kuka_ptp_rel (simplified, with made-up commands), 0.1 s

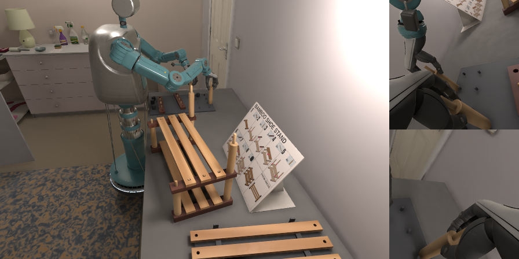R joints 61 7 -58 72 34 -66 24, 591 8 129, 0 0 -100, 88 47 0, 20, tips 15 28 124, 21 63 125, 4 63 125. L joints 41 34 -47 113 43 -72 11, 462 100 129, 0 0 -100, -72 69 0, 18, tips 15 -30 124, 22 -65 125, 4 -60 125. Torso joints 336. Base. Camera 242 -1452 767, 13 82 -55, 99 -15 0

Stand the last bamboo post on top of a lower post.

R: GRIP(4.9)
R: SET_thumb({thumb_x 0.2, thumb_y 1.1, thumb_z 0.0})
L: GRIP(3.0)
